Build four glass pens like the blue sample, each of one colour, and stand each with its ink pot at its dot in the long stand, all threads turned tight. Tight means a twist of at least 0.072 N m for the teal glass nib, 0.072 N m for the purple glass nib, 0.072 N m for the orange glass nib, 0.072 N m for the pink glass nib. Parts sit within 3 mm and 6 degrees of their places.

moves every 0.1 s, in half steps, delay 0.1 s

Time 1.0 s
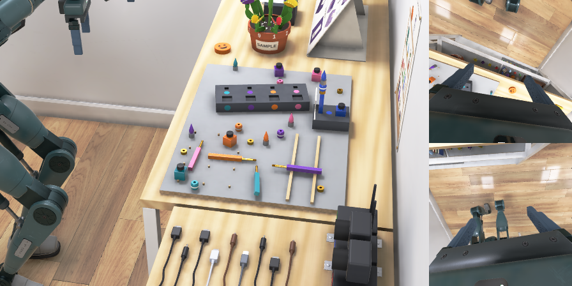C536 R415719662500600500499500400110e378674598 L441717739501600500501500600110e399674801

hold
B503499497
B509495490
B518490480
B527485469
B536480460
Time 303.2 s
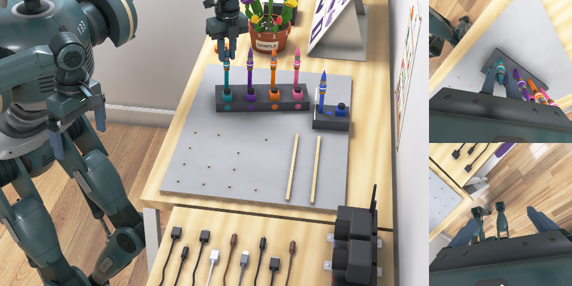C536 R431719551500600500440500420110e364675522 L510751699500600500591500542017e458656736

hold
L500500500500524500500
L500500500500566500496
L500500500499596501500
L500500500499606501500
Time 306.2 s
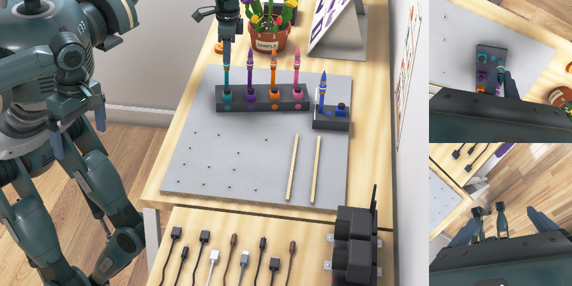C536 R431719552500600500440500420110e364675522 L510751699500600500514500599015e459685753

L500500500500542500508
hold
hold
L500500500500474500500
L500498500500432500500
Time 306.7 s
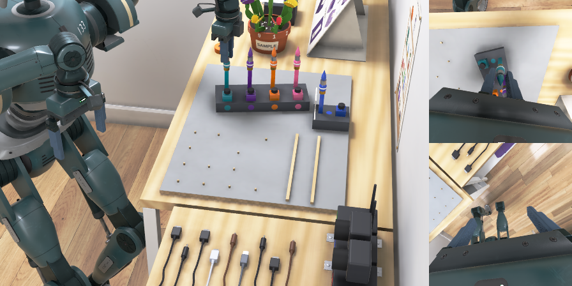C536 R431719551500600500440500420110e364675522 L510751699500600500540500592023e459687754

L500498500500402500500
L500500500500390500500
L500500500501390499500
L500500500501388499500
L500500500501388499500
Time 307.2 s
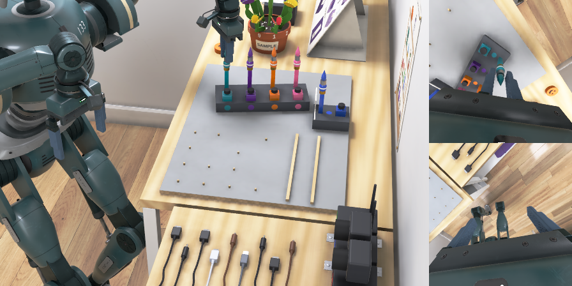C536 R431719552500600500440500420110e364675522 L510751699500600500451500587023e459684753

L500500500500388500500e499492499
L500500500500390500500
L500500500501390499500
L500500500501390499500
L500500500501388499500
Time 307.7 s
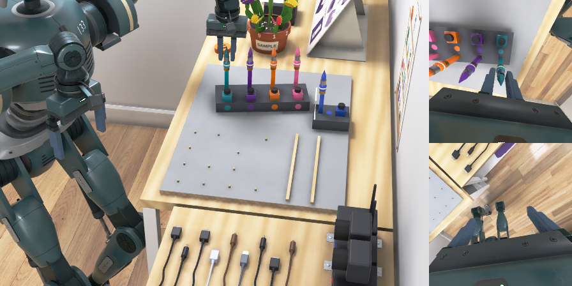C536 R431719552500600500440500420110e364675522 L510751699500600500400500503023e459681752

L500500500500390500500
L500500500500390500500
L500500500501388499500
L500500500501390499500
L500500500501390499500e497486494
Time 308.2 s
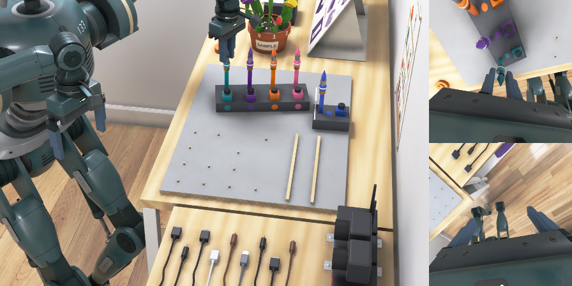C536 R431719551500600500440500420110e364675522 L510751699500600500456500410023e458675750

L500500500501390499500
L500500500501390499500
L500500500500390500500
L499500499500390500500
L500500500501388499500
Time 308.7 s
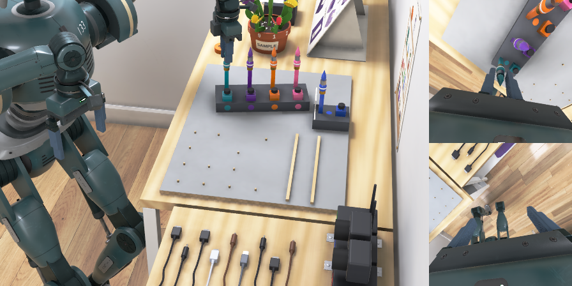C536 R431719552500600500440500420110e364675522 L510751699500600500554500416023e458669746

L500500500501390499500
L500498500501390499500
L500498500500390500500
L500500500500390500500
L500500500501388499500
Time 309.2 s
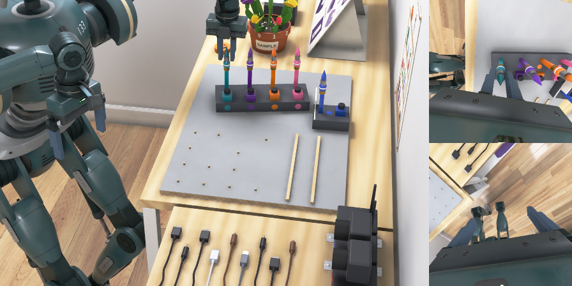C536 R431719552500600500440500420110e364675522 L510751699500600500600500492023e458662742

L500500500501390499500e501468470
L500500500500414500500
L500500500500458500500
hold
hold
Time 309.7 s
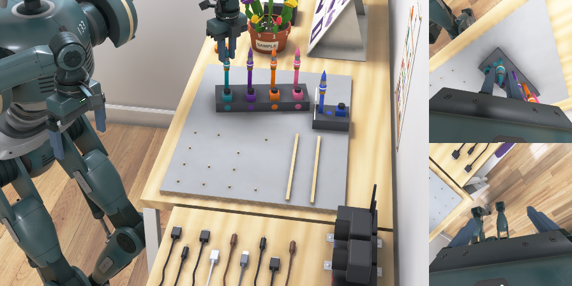C536 R431719552500600500440500420110e364675522 L510751699500600500581500558023e458655735

hold
L500500500500500500489
hold
hold
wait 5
L500500500500524500500
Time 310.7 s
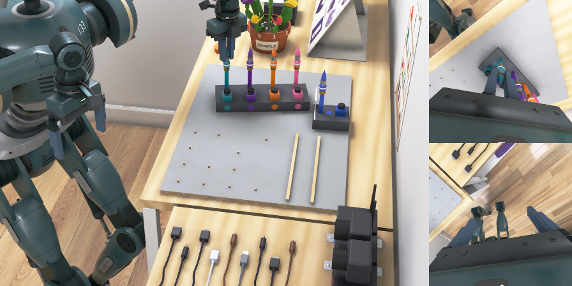C536 R431719551500600500440500420110e364675522 L510751699500600500581500558015e458655735

L500500500499568501496
L500500500499600501500
L500500500497610500500
L500500500499610501500
L500500500500612500500
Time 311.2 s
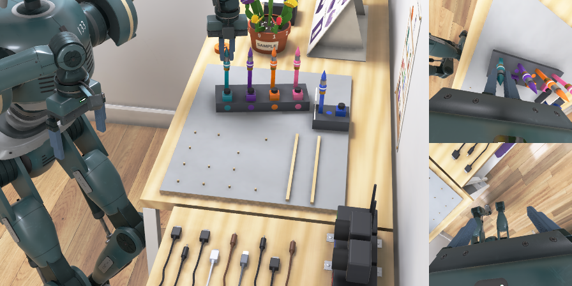C536 R431719552500600500440500420110e364675522 L510751699500600500600500499015e458661741

L500500500500610500500
L500500500499610501500
L500500500499612501500
L500500500500610500500
L500500500500612500500
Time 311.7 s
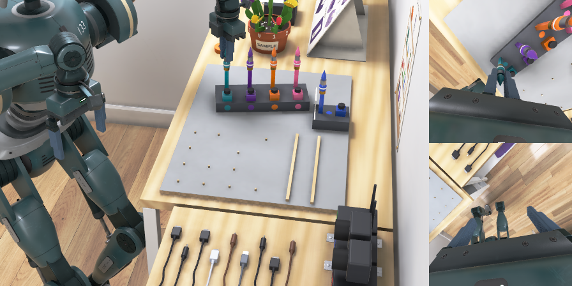C536 R431719552500600500440500420110e364675522 L510751699500600500551500414015e458669747

L500500500499610501500
L500500500499608501500
L500500500499610501500
L500500500499610501500
L500500500499610501500
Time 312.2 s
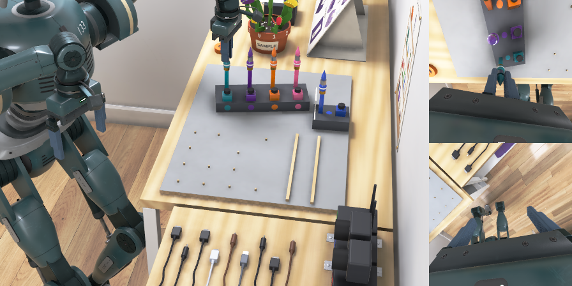C536 R431719552500600500440500420110e364675522 L510751699500600500452500412015e458676750

L500500500499610501500
L500500500499612501500
L500500500499610501500
L500500500499612501500
L499500499499610501500
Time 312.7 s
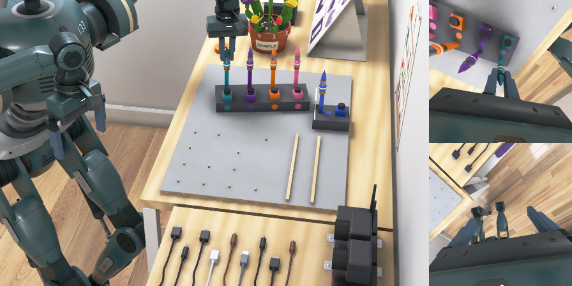C536 R431719551500600500440500420110e364675522 L510751699500600500400500495015e458680752

L499500499499610501500e500520508
L500500500499612501500
L500500500499610501500
L500500500500608500500
L500500500500610500500
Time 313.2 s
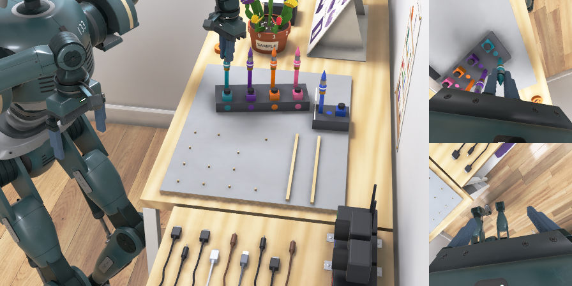C536 R431719552500600500440500420110e364675522 L510751699500600500444500583015e459684753

L500500500499610501500
L500500500499612501500
L500500500500586500510
L500500500500542500508
hold
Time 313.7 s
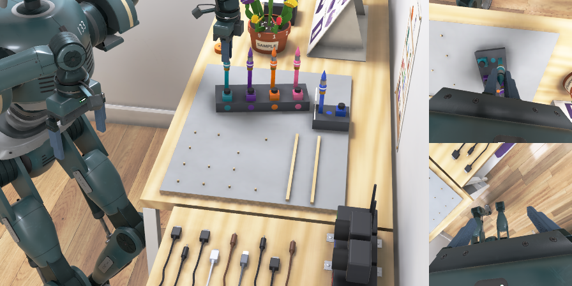C536 R431719552500600500440500420110e364675522 L510751699500600500536500593015e459686754

hold
L500500500500476500500
L500500500500432500500
L500500500501400499500e499494499
L500498500501390499500
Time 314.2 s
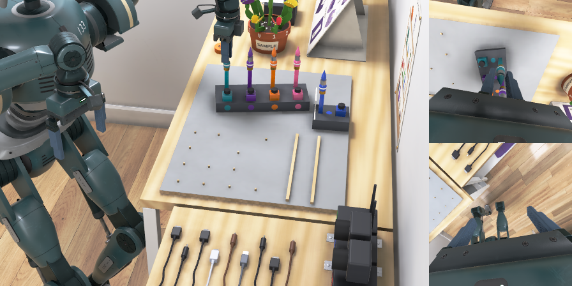C536 R431719552500600500440500420110e364675522 L510751699500600500519500598023e459686754

L500500500501390499500
L500500500500388500500
L500500500500388500500
L500500500501390499500e499492499
L500500500501390499500
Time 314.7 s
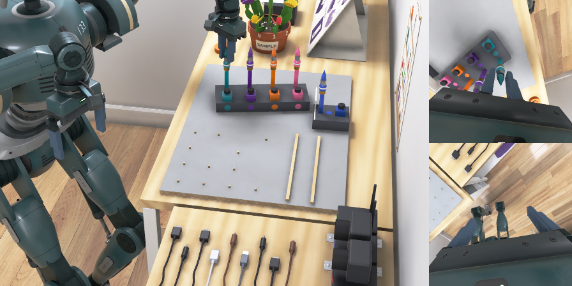C536 R431719551500600500440500420110e364675522 L510751699500600500426500567023e459683753

L500500500501388499500
L500500500500388500500
L500500500499390499500
L500500500501390499500
L500500500501390499500
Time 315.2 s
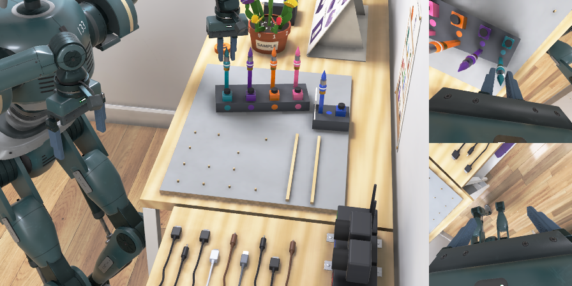C536 R431719552500600500440500420110e364675522 L510751699500600500408500462023e458678751

L500500500501390499500e500488494
L500500500500390500500
L500500500500388500500
L500498500501390499500
L500500500501390499500
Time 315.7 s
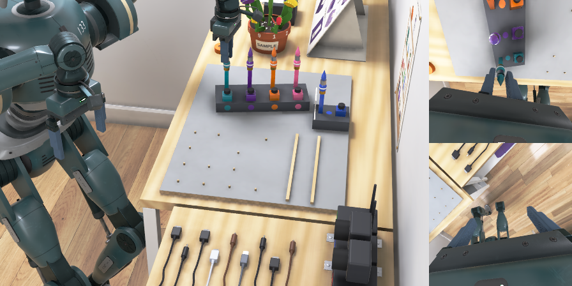C536 R431719552500600500440500420110e364675522 L510751699500600500475500403023e458675750

L500500500500390500500
L500500500500388500500
L500500500501388499500
L500500500501390499500
L500500500500390500500e500476483
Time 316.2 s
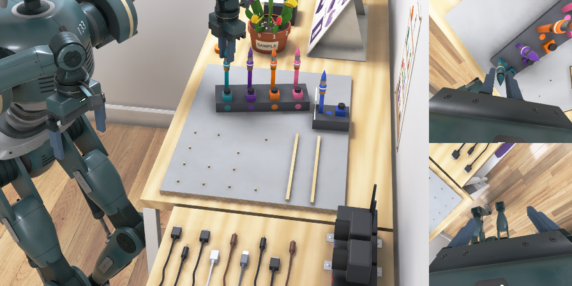C536 R431719551500600500440500420110e364675522 L510751699500600500577500436023e458666744

L500500500500390500500
L500500500501390499500
L500500500501390499500
L500500500500390500500
L500500500500416500500
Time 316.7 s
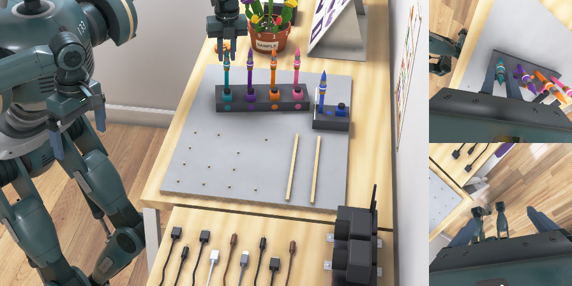C536 R431719551500600500440500420110e364675522 L510751699500600500595500533023e458657737

L500498500500456500500
hold
L500500500
hold
L500500500500502500489
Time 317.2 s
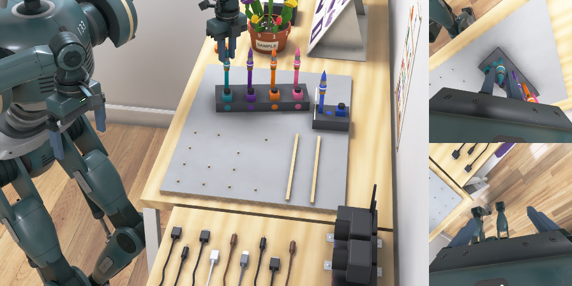C536 R431719552500600500440500420110e364675522 L510751699500600500581500559023e458655735

L500500500
L500500500500500500500
hold
L500500500500524500500e500514514
L500500500500568500496
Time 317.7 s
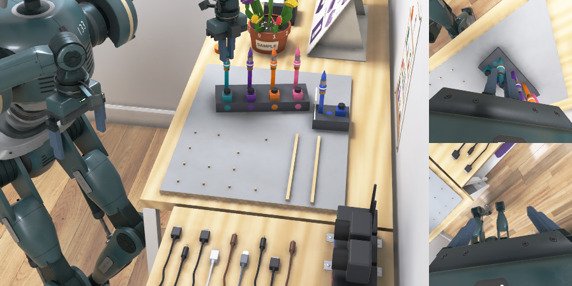C536 R431719551500600500440500420110e364675522 L510751699500600500582500557015e458655735

L500500500499600501500
L500500500499608501500
L500500500500610500500
L500500500500610500500
L500500500499610501500
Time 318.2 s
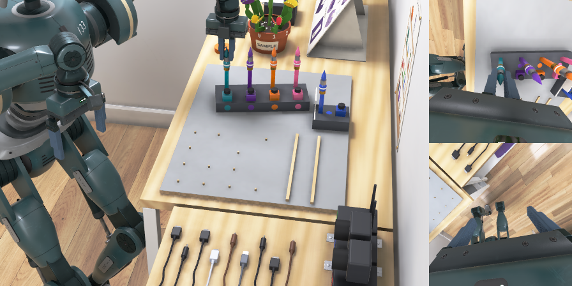C536 R431719552500600500440500420110e364675522 L510751699500600500595500469015e458664743

L500500500499610501500
L500500500500610500500
L500500500500610500500
L500500500499610501500
L500500500499610501500
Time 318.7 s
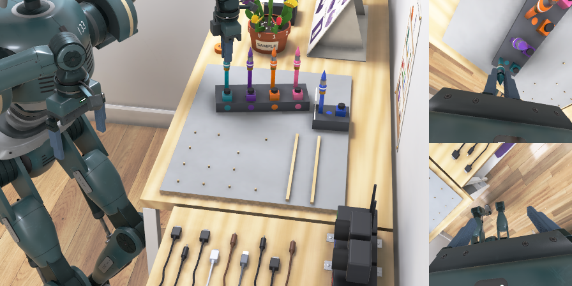C536 R431719551500600500440500420110e364675522 L510751699500600500522500402015e458671748

L500500500499608501500
L500500500500612500500
L500500500499612499500
L500500500499610501500
L500500500499610501500
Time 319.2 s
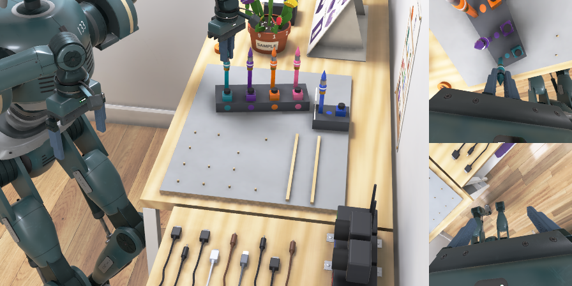C536 R431719552500600500440500420110e364675522 L510751699500600500428500430015e458677751

L500500500499612501500
L500500500499612501500
L500500500499610501500
L500500500500612500500e502520507
L500500500500610500500
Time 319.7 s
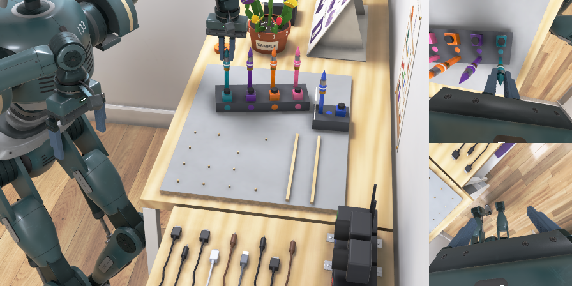C536 R431719551500600500440500420110e364675522 L510751699500600500406500535015e458682753

L500500500499610501500
L500500500499610501500
L500500500500610500500
L500500500500612500500
L500500500499610501500
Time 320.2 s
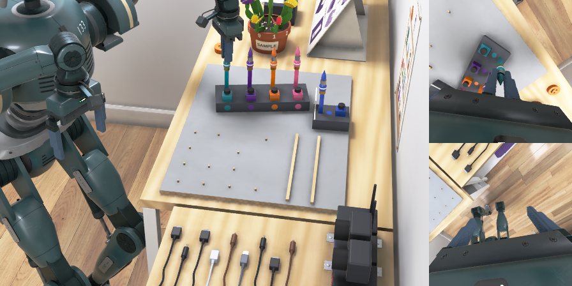C536 R431719552500600500440500420110e364675522 L510751699500600500472500596015e458685753

L500500500499610501500
L500500500500586500510
L500500500500544500508
hold
hold
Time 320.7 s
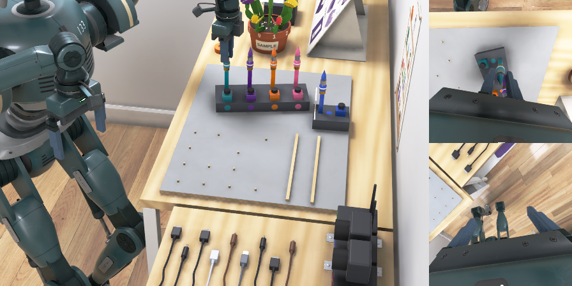C536 R431719551500600500440500420110e364675522 L510751699500600500541500591023e459686754

L500500500500478500500
L500500500501438499500e500502500
L500500500501410499500
L500500500500404500500
L500500500500402500500
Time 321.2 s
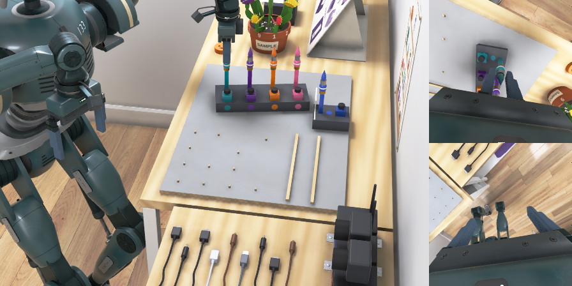C536 R431719551500600500440500420110e364675522 L510751699500600500486500599023e459686754

L500500500500400500500
L500500500500400500500
L500500500501400499500
L500500500501400499500
L500500500500402500500
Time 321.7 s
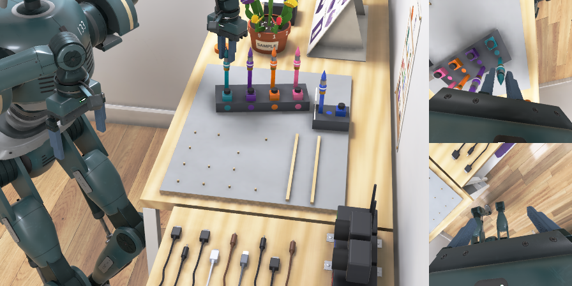C536 R431719552500600500440500420110e364675522 L510751699500600500417500556023e458683753

L500500500500402500500e500494497
L500498500501400499500
L500500500501424499500
L500500500500462500500
hold
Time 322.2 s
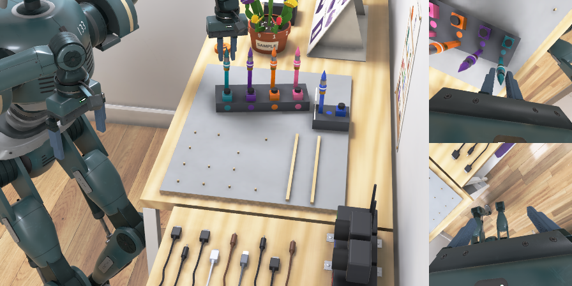C536 R431719551500600500440500420110e364675522 L510751699500600500402500480023e458680752

hold
L500500500500502500493
hold
L500500500500500500493
L500500500500500500493
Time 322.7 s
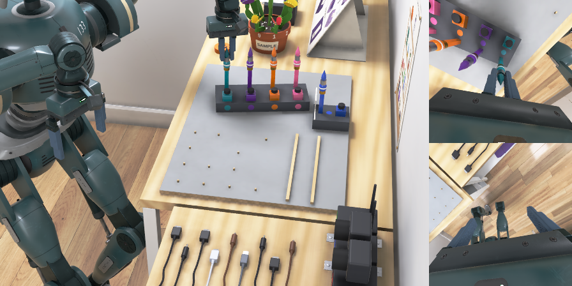C536 R431719551500600500440500420110e364675522 L510751699500600500402500479016e458680752

hold
L500500500500500500494
L500500500500506500500
L500500500500540500500
L500500500500576500500
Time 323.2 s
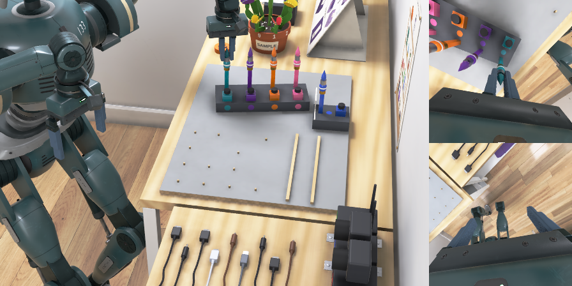C536 R431719551500600500440500420110e364675522 L510751699500600500401500484015e458680752

L500500500499594501500
L500500500499598501500
L500500500499598501500
L499500499500596500500
L500500500500598500500
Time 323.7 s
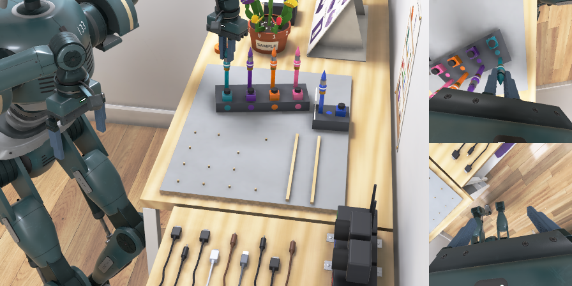C536 R431719552500600500440500420110e364675522 L510751699500600500424500565015e458683753

L500500500500600500500
L500500500499598501500
L500500500499590501504
L500500500500558500500
hold
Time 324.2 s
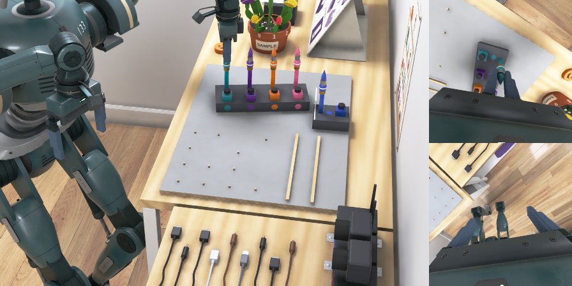C536 R431719551500600500440500420110e364675522 L510751699500600499499501600016e458685753

hold
hold
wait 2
L500500500500544500500
L500500500500580500500
L500500500500560500500e503512503
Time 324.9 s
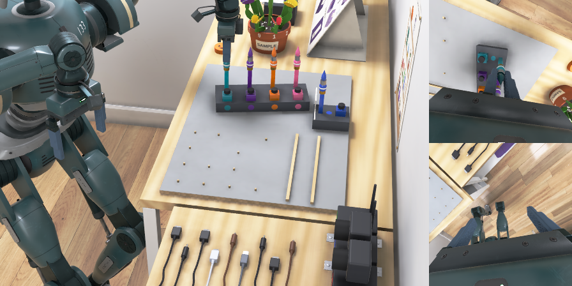C536 R431719551500600500440500420110e364675522 L510751699500600500515500599015e458686754

L500500500501522501500
hold
hold
L500500500500500500512
hold
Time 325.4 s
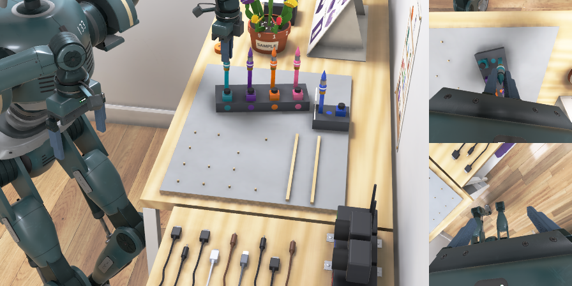C536 R431719551500600500440500420110e364675522 L510751699500600500540500591015e459687754

hold
hold
hold
hold
L500484500
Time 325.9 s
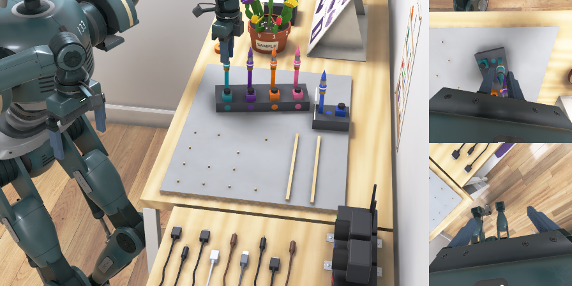C536 R431719551500600500440500420110e364675522 L510751699500600500540500591027e459687754

L499466501
L496446499
L489434497500500500533
L464436494
L436444489
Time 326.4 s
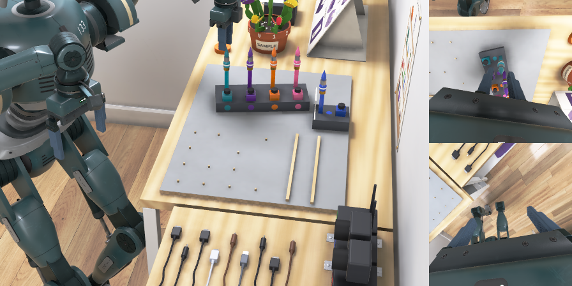C536 R431719551500600500440500420110e364675522 L508739699500600500540500591035e458687754

L418448485
L415452485
L416456483
L418460485
L435474487
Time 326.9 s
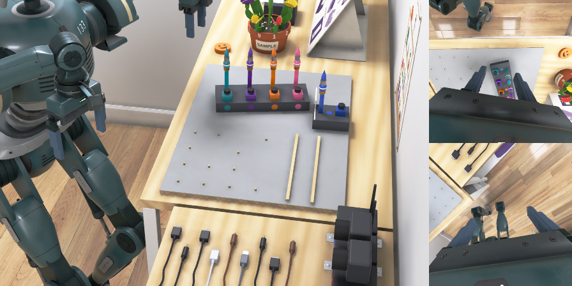C536 R431719551500600500440500420110e364675522 L484724694500600500541499591060e444683757

L457488492
L479498496
L491502497499500501500
hold
hold
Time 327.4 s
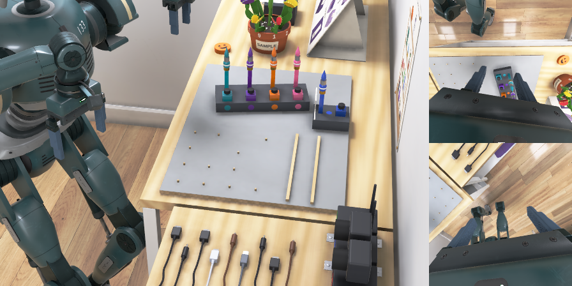C536 R431719552500600500440500420110e364675522 L478723693500600500541500591060e441683757

hold
hold
hold
hold
hold
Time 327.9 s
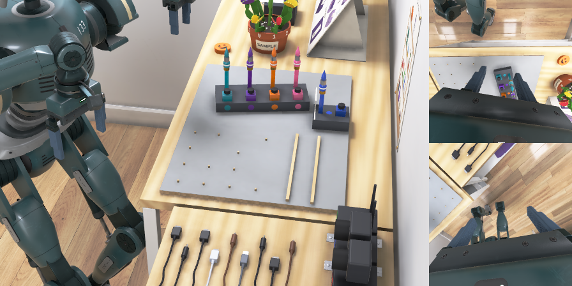C536 R431719552500600500440500420110e364675522 L478723693500600500541500591060e441683757

hold
